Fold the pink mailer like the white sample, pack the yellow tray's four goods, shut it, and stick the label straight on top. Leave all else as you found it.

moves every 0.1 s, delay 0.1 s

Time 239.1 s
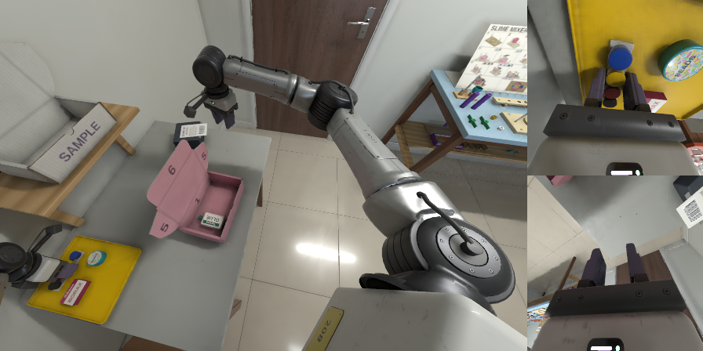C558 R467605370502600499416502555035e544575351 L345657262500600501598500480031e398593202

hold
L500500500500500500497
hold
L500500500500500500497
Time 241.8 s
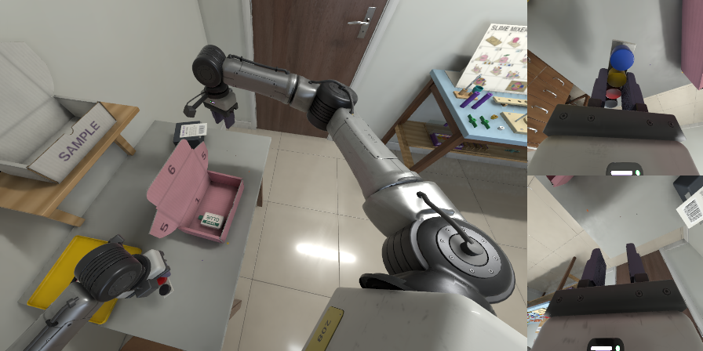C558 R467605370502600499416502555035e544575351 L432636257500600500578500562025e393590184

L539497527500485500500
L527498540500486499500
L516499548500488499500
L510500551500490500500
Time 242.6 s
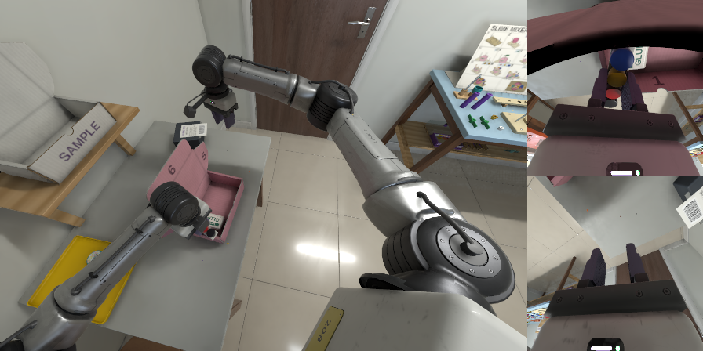C558 R467605370502600499416502555035e544575351 L452636292500600500551500586025e407594221

L508499551501489500500
R500500500 L509500552500489500500
L509500552500490501500
L509500552501490501500
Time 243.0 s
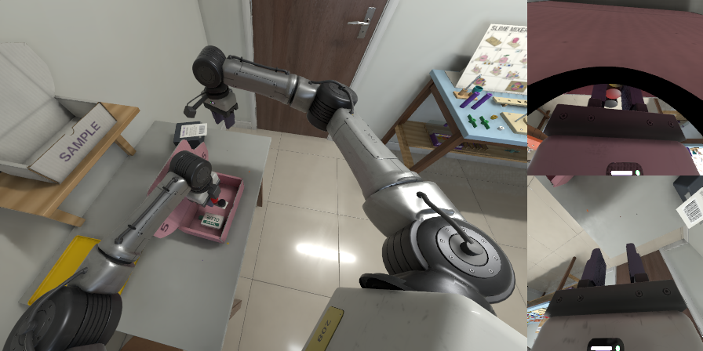C558 R467605370502600499416502555035e544575351 L456636315501600499536501593025e421592238

L508500549501490500500
L504500530501494500500
L500500511
hold
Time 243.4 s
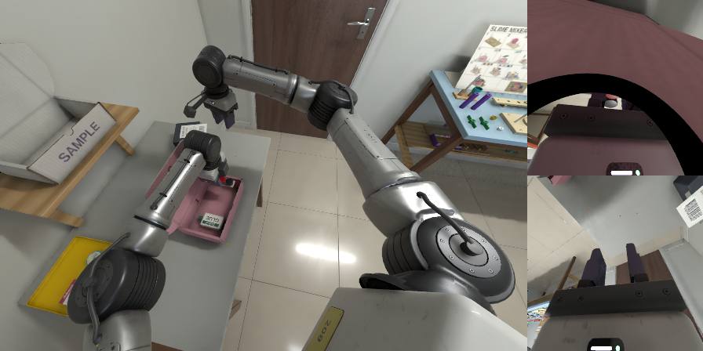C558 R467605370502600500416502555035e544575351 L460636331501600500525500597025e439589251

L498500499
hold
hold
L500520499
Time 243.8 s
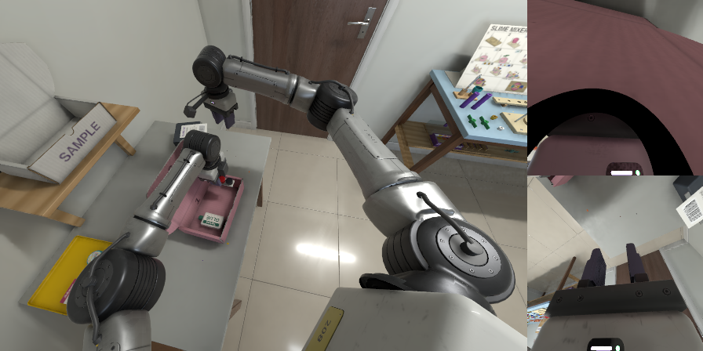C558 R467605370502600499416502555035e544575351 L459636331500600500526500597025e439589251

L500538498e505516499
L501543498
L500537500
L500528501
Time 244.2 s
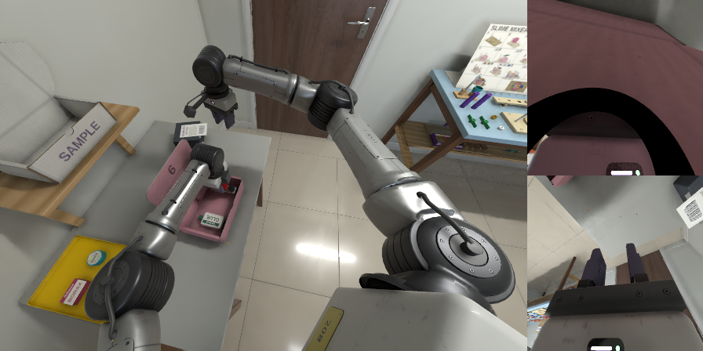C558 R467605370502600499416502555035e544575351 L459651330500600500526500597025e441594251

L500517500500500501511
L500508500
hold
hold
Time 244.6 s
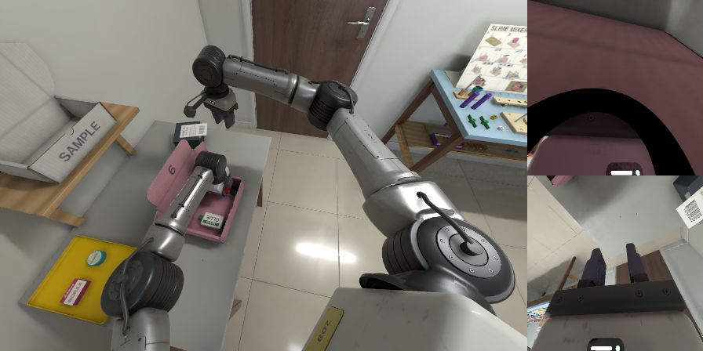C558 R467605370502600499416502555035e544575351 L459657330500600500526500597030e444598251

hold
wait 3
L499478500
L499455499
L498447494e479475496
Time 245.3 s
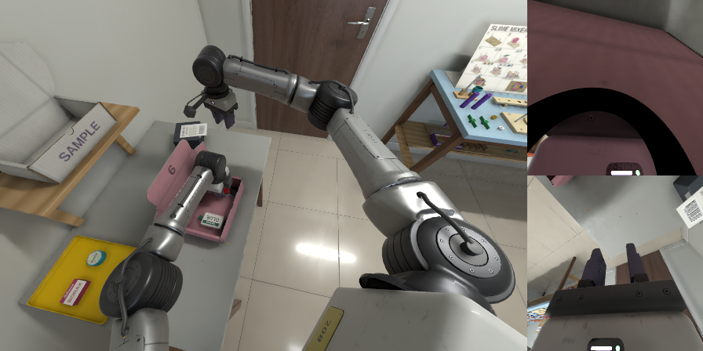C558 R467605370502600499416502555035e544575351 L459654330500600500526500597036e442597251

L496454485500501500526e472477490
L493472471500505500500e465490480
L490490460499511500500
L491500460499515499500
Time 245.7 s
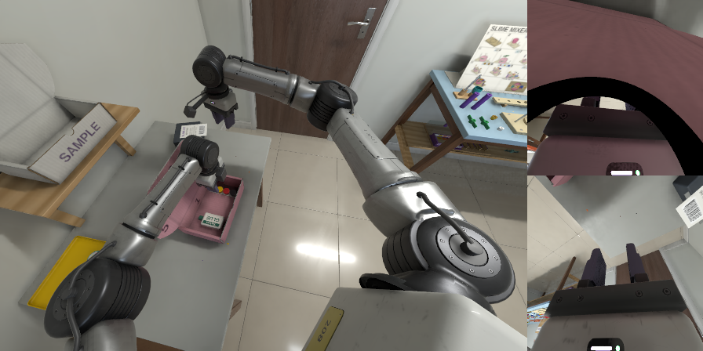C558 R467605370502600499416502555035e544575351 L458635324499600501529499596036e431589246

L494501467499518499500
L495501471499519500500
L495501472499519500500
L495502472499519500500
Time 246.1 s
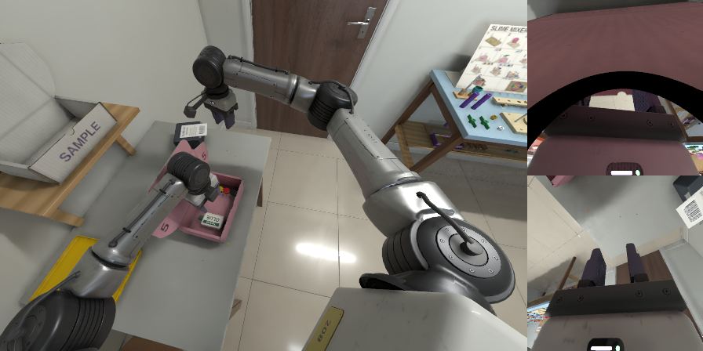C558 R467605370502600499416502555035e544575351 L454635309499600500552500585062e418591235

L495502472500518500500
L495501473500518499500
L495500473499519499500e483496479
L495500473499519500500
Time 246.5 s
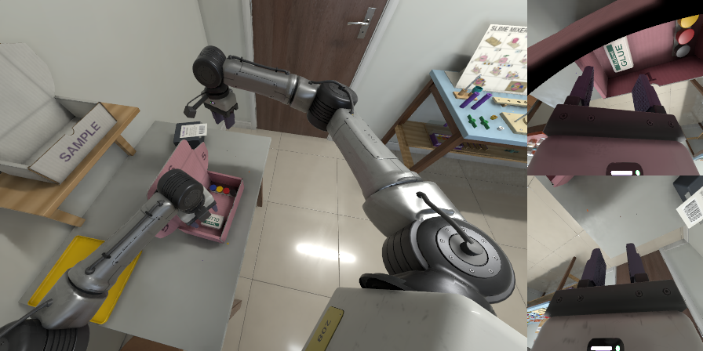C558 R467605370502600499416502555035e544575351 L452635297500600501574500568062e411592226

L494500473500518500500
L495501473500518500500
L495501473499518500500
L495501473499518500500
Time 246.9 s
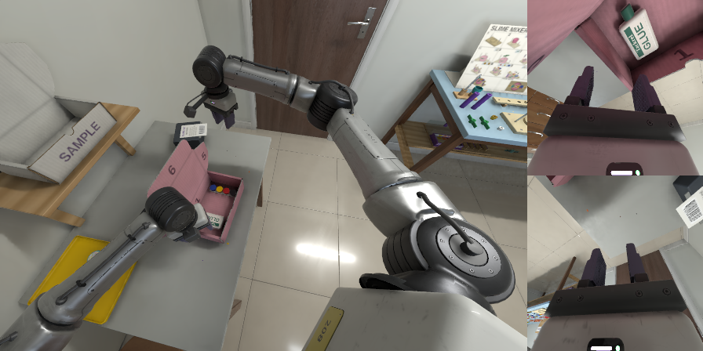C558 R467605370502600499416502555035e544575351 L450635285500600501590500544062e404590217

L495501473500519500500
L495500473500519500500
L495500473500518500500
L495501473500518500500
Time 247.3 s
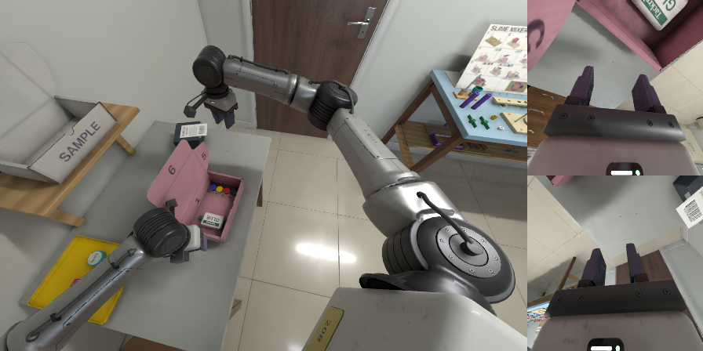C558 R467605370502600499416502555035e544575351 L448636273500600500599500517062e399590207

L494501473499519500500
L489501472499519500500
L482502473500517500500
L468503479500511500500e490491464
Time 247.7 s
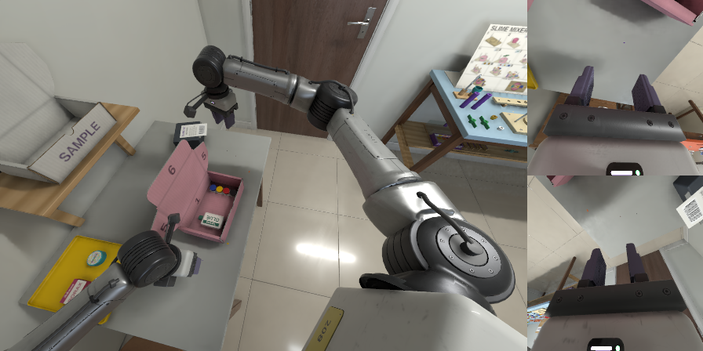C558 R467605370502600499416502555035e544575351 L444636261500600500599500489062e395588196

L455505486499505500500
L447505492
L446505494500500500500
L447505494
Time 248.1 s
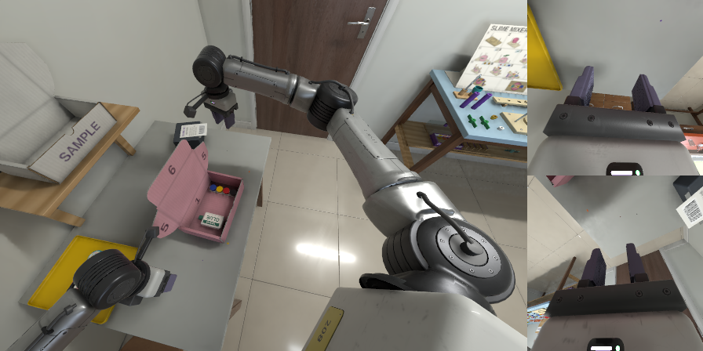C558 R467605370502600499416502555035e544575351 L427638254500600500598500478062e391585181

L447506494500499500500
L447506495
L447506495500499501500
L447505495500499501500
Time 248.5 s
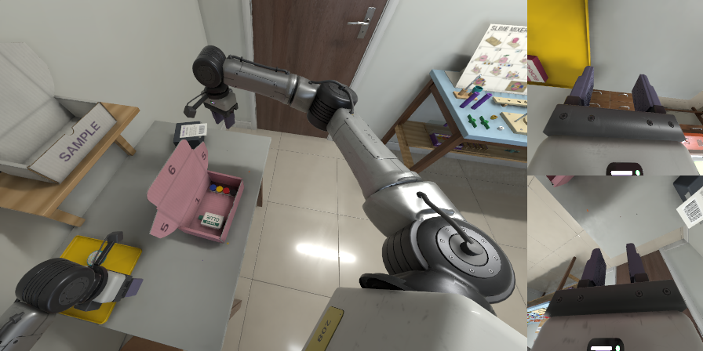C558 R467605370502600499416502555035e544575351 L403640252500600500598500479062e391584172

L447505494500498500500e499495496
L446505494
L446505495
L447506495500499501500
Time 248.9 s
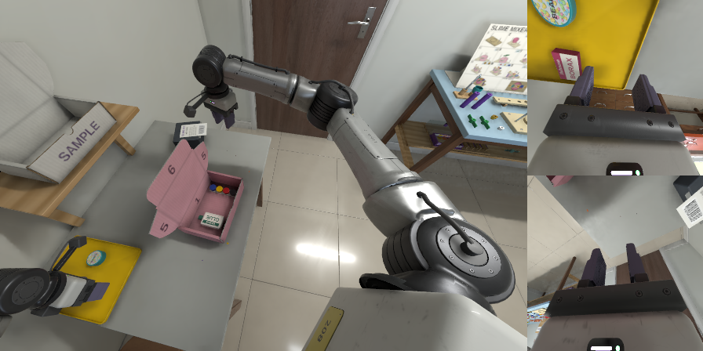C558 R467605370502600499416502555035e544575351 L380642249501600500598499481062e390583169

L452506496
L470503497
L490501499
hold
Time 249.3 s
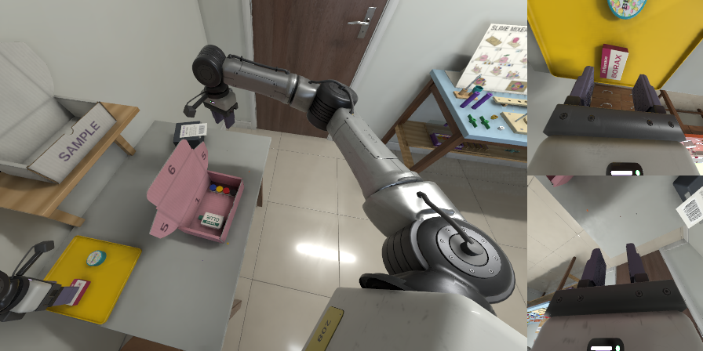C558 R467605370502600500416502555035e544575351 L360644247500600500598500482062e391584173

hold
hold
hold
L501515501501501500500
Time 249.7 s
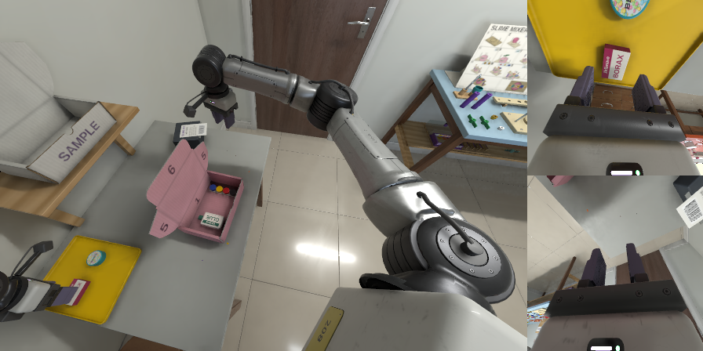C558 R467605370502600499416502555035e544575351 L360644247500600500598500482062e390584173

L502530500
L502531500
L501523500
L500512500
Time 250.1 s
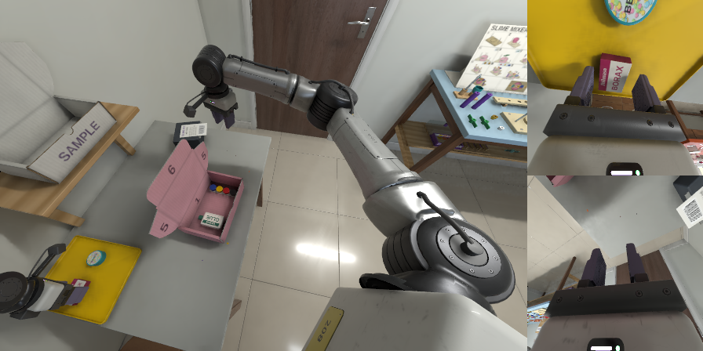C558 R467605370502600499416502555035e544575351 L361654247500600500598500481062e391588174

hold
hold
L500500501500501500497
L500500501500501500496
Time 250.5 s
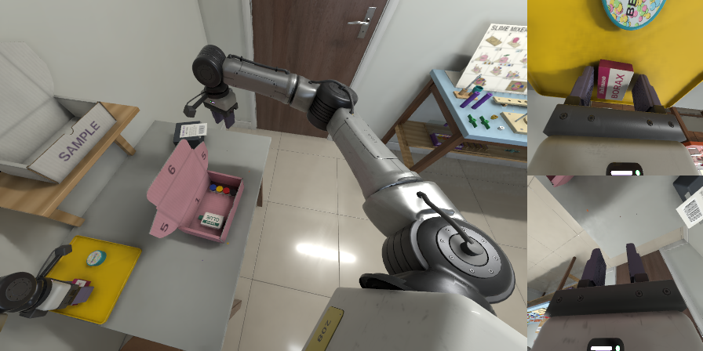C558 R467605370502600499416502555035e544575351 L361657247500600501598500481062e392590174

hold
L500500499500499500497
hold
L500500500500500500497
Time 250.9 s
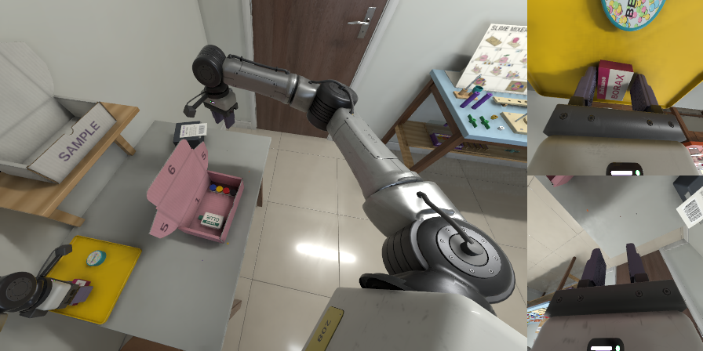C558 R467605370502600499416502555035e544575351 L361657247500600500598500481055e392590174

hold
L500500501500500500497
hold
L500500500500500500497
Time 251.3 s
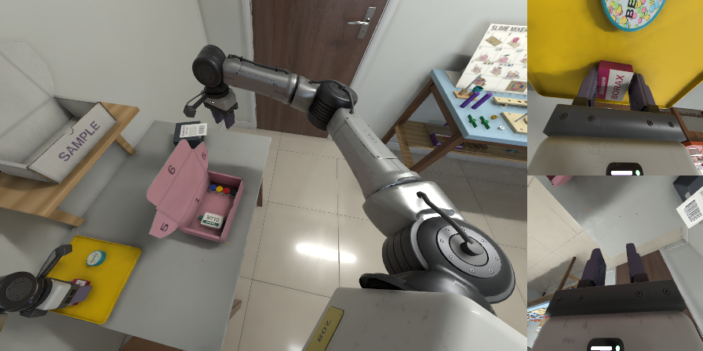C558 R467605370502600499416502555035e544575351 L361657247500600501598500481049e392590174

hold
L500500500500500500497
hold
L500500500500500500497
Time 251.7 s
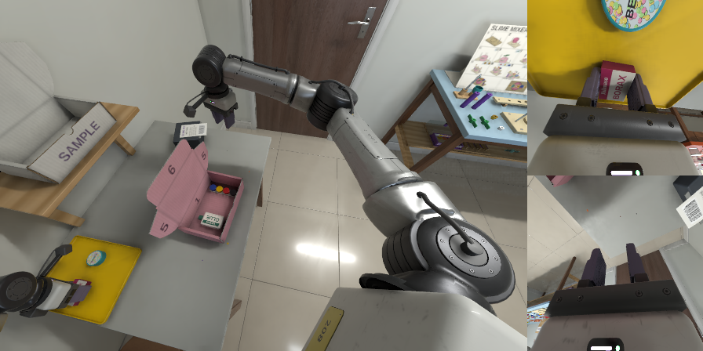C558 R467605370502600499416502555035e544575351 L361657247500600501598500481043e392590174

hold
hold
L500500500500500500497
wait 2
L504478500e497486495
L511459501
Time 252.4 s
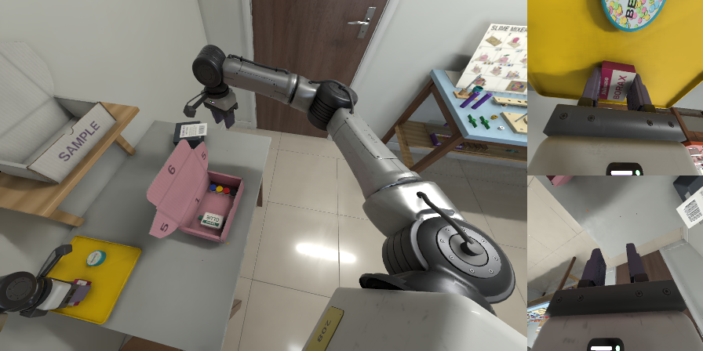C558 R467605370502600499416502555035e544575351 L361656247500600500598500481041e392590174

L526463503500501500500
L543480504
L553489506
L555493506
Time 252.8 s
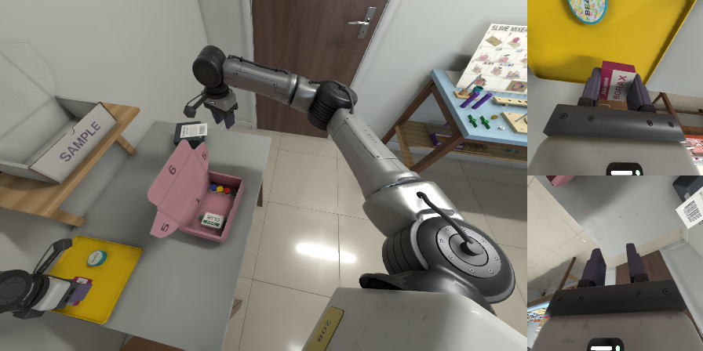C558 R467605370502600499416502555035e544575351 L375643249499600501598501480041e391584170

L554495506500501499500
L553495506e500499507
L554494507e500499511
L554494507500501500500e500501513
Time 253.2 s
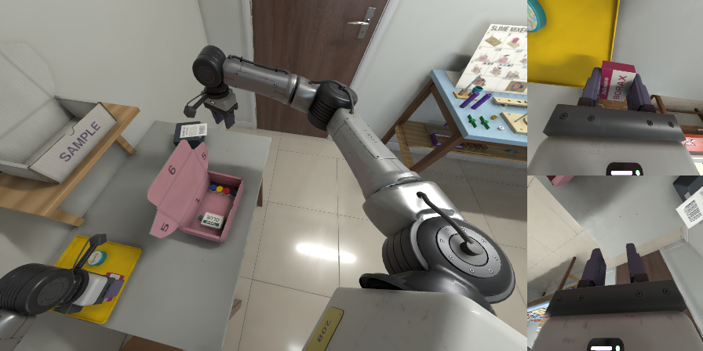C558 R467606370502600499416502555035e544575351 L401640252500600501598500479041e391584171

L554495506e500502515
L554494506
L553494506500501499500
L553495507
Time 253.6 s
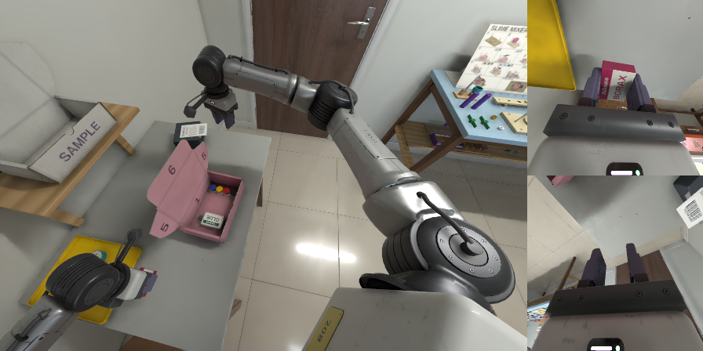C558 R467605370502600499416502555035e544575351 L422638254499600501598501478041e391584177

L551495511
L547495518500501500500
L537497532
L527498544e516501552
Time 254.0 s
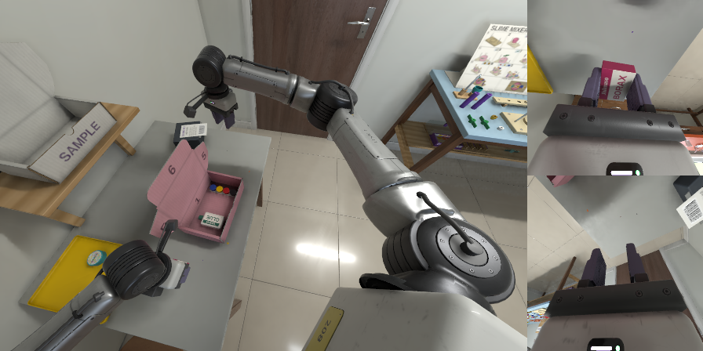C558 R467605370502600499416502555035e544575351 L443636260500600501597501476041e393587192

L519499550e518498550
L515499551500501500500
L513500551
L513500552
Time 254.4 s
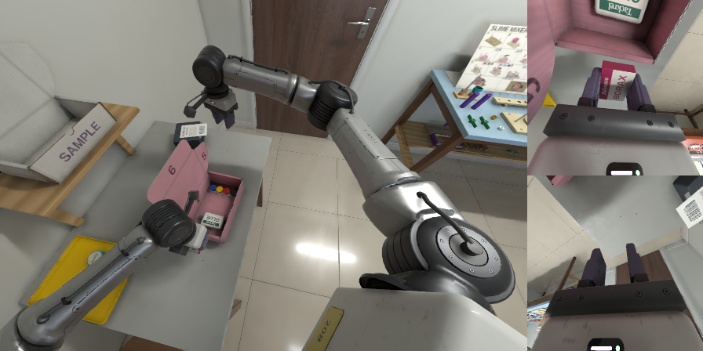C558 R467605370502600499416502555035e544575351 L451636282500600500597500476041e401587213

L513500553
L513500553501501500500
L513500552
L512500548
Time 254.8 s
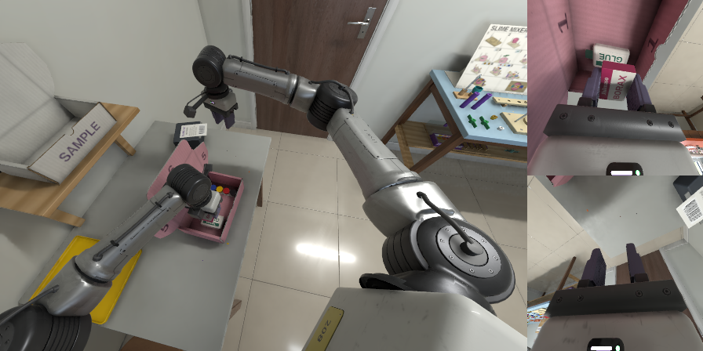C558 R467605370502600499416502555035e544575351 L457636304500600500597500475041e414587232

L507499530
L502499511
hold
hold
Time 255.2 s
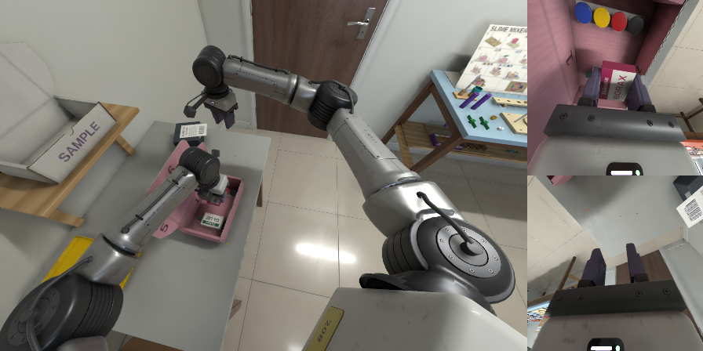C558 R467605370502600499416502555035e544575351 L460635315500600500597500475041e424587242

hold
hold
L499520499500501500500e501507499
L499539498499501500500e504517498
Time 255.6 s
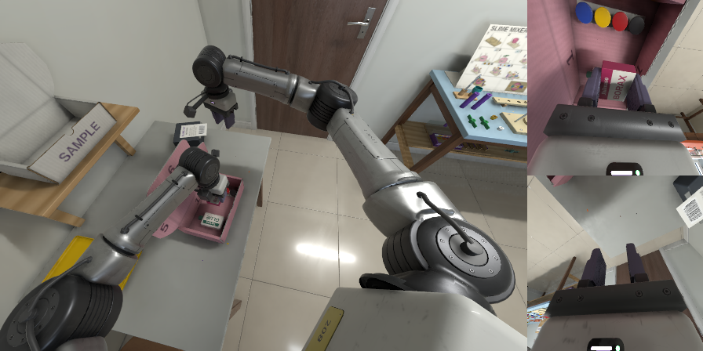C558 R467605370502600499416502555035e544575351 L460639315500600501597501474041e424588241

L501544499e508522500
L502539500e508521499
L500529500e505515498
L499517500500500500511
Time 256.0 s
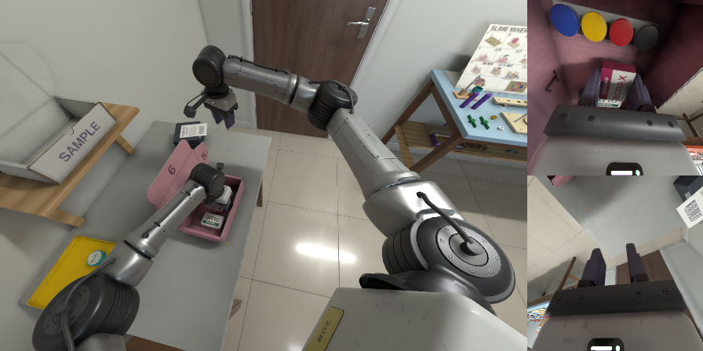C558 R467605370502600499416502555035e544575351 L460654315500600500597500474041e426595241

L499507500
L500502500
hold
hold
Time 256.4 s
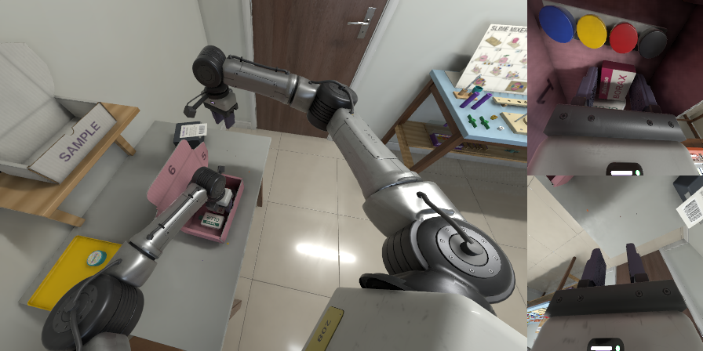C558 R467605370502600499416502555035e544575351 L460657315500600500597500474052e427597241

hold
L500478500
L500455499
L497447495
L495454487500499500514e482475492
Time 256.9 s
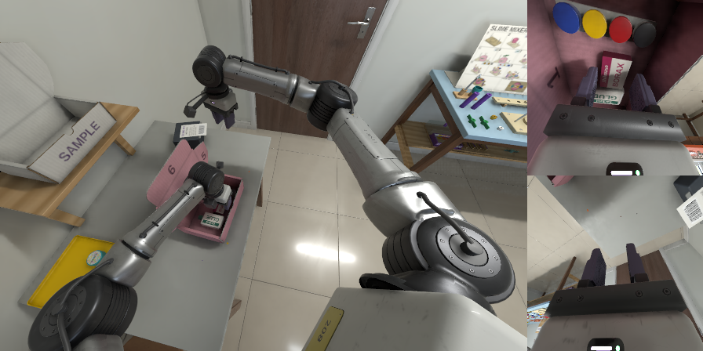C558 R467605370502600499416502555035e544575351 L460648314500600500597500474052e425593241

L493472474501495500500e476485482
L491491464501489500500e472497472
L490500465502485501500
L492502472502483502500
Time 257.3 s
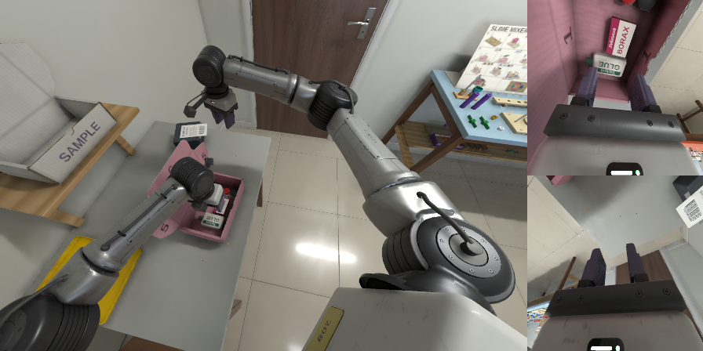C558 R467605370502600499416502555035e544575351 L457635304500600501598501482054e415586234

L494501478502482501500
L494501480503482501500
L493501479503481501500
L494501479503481502500
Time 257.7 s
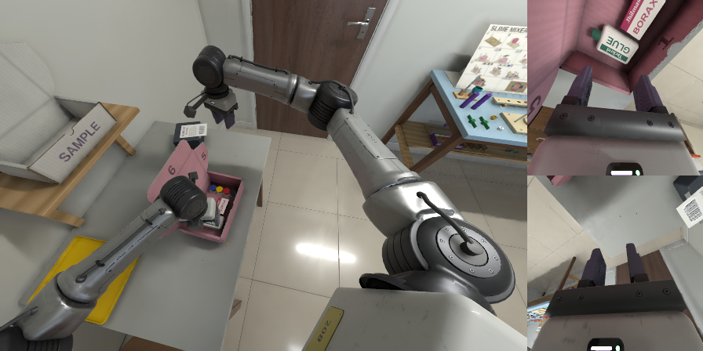C558 R467605370502600499416502555035e544575351 L454635294496600505600503508066e408588224

L494501479502482502500
L494501480502482501500
L493500479503482501500
L494500479503482502500
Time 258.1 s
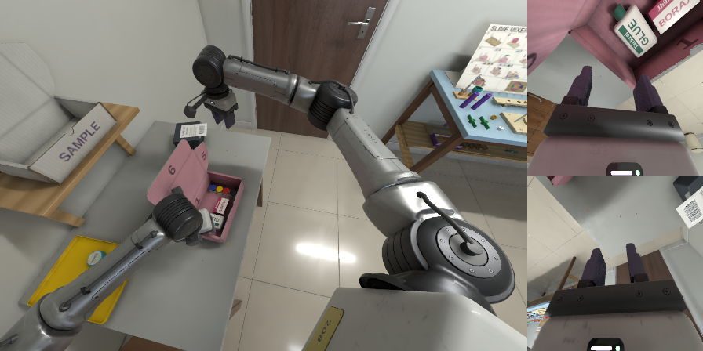C558 R467605370502600499416502555035e544575351 L451635285492599508593504536066e404590217

L494501479503482502500
L494501479502482501500
L493501479502482501500e492500483
L493501479503482502500e494502484
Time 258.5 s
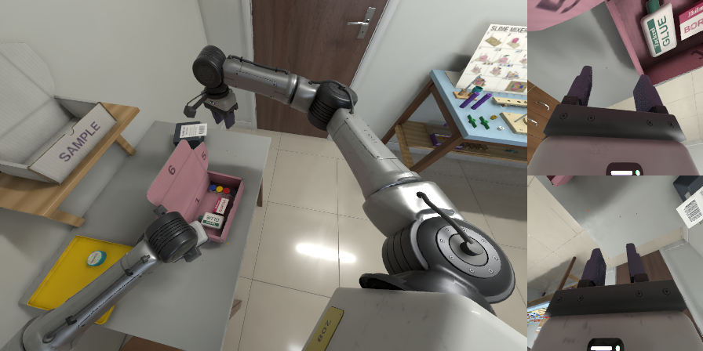C558 R467605370502600499416502555035e544575351 L448635275488599510580504560066e401592209

L494500479503482502500e495504484
L494500479503482501500
L493501479503482501500
L490501480502482501500
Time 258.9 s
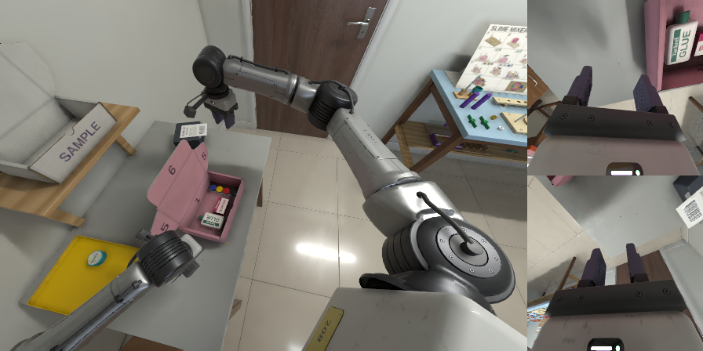C558 R467605370502600499416502555035e544575351 L446636266483598510560503580066e398594202

L480502482502484502500
L469503486502487502500
L459504495501493501500
L451505504501500500500
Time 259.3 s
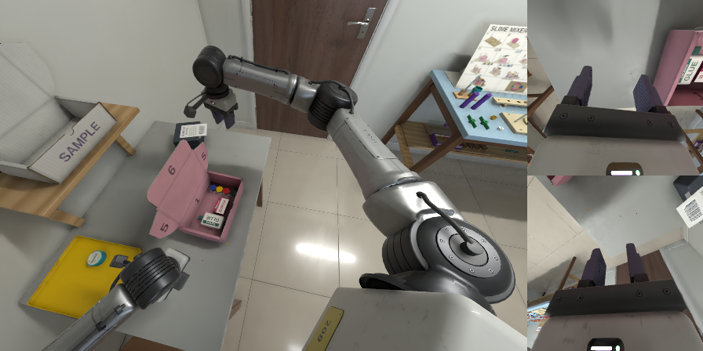C558 R467605370502600499416502555035e544575351 L437636258478597509539500592066e395595191

L447506509500503500500e493489478
L447506509500503500500
L447505509500504500500
L448506508500504500500
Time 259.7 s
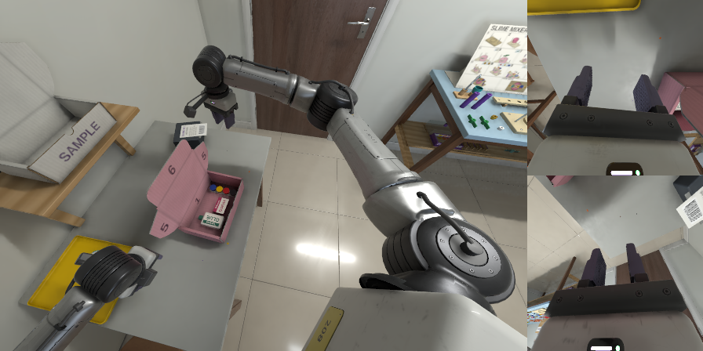C558 R467605370502600499416502555035e544575351 L415639261478597509540500592066e393591182

L448506509500503501500
L448505509500503501500
L448505509501504500500e499495502
L448506509501504500500e499494506
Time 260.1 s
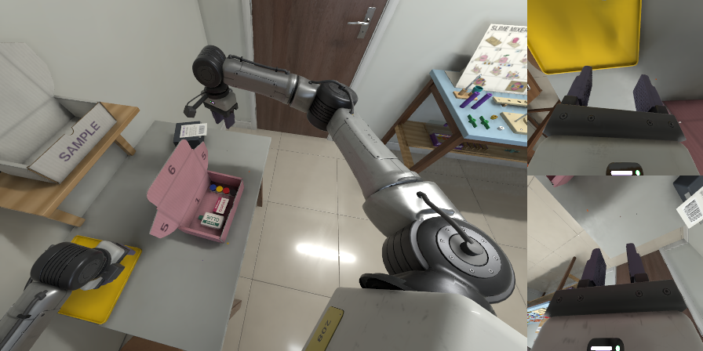C558 R467605370502600499416502555035e544575351 L392641265479597510545501589066e392590179

L447506509500504501500
L452505509500503500500
L471503506500502500500
L491501503
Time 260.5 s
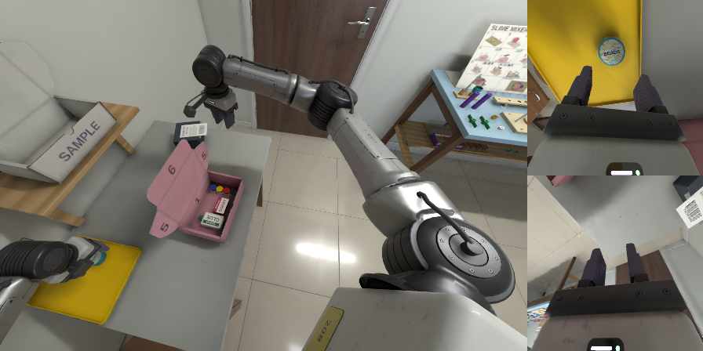C558 R467605370502600499416502555035e544575351 L369644268480597512550500587066e392589183

hold
hold
hold
hold
